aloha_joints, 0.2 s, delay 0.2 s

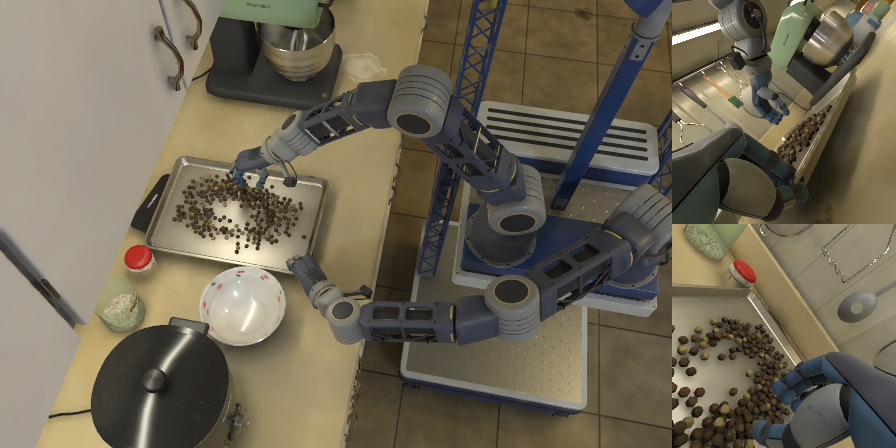R joints 81 33 -16 106 100 16 -103, 199 -726 89, 1 -13 -99, 14 -98 13, 29, tips 13 19 104, 18 60 105, 4 60 105, -11 61 102. L joints -41 87 68 48 7 47 -93, 364 -566 32, -41 -41 -81, 56 59 -58, 0, tips 13 -31 104, 18 -41 105, 5 -41 104, -10 -47 102. Torso joints 559. Camera 1013 -343 1341, -51 -11 -86, -20 98 -1
[-0.708, 1.521, 1.182, 0.839, 0.117, 0.816, -1.620, 0.00, 0.013, -0.031, 0.104, 0.018, -0.041, 0.105, 0.005, -0.041, 0.104, -0.010, -0.047, 0.102, 1.421, 0.577, -0.287, 1.847, 1.740, 0.273, -1.804, 0.36, 0.013, 0.019, 0.104, 0.018, 0.060, 0.105, 0.004, 0.060, 0.105, -0.011, 0.061, 0.102, 0.559]

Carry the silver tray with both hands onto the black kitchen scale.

[-0.709, 1.518, 1.180, 0.839, 0.116, 0.815, -1.616, 0.00, 0.015, -0.066, 0.084, 0.015, -0.021, 0.095, 0.004, -0.036, 0.101, -0.010, -0.042, 0.100, 1.212, 0.409, -0.472, 2.222, 2.203, 0.420, -2.319, 0.35, 0.013, 0.019, 0.104, 0.018, 0.061, 0.105, 0.004, 0.060, 0.105, -0.011, 0.061, 0.103, 0.559]
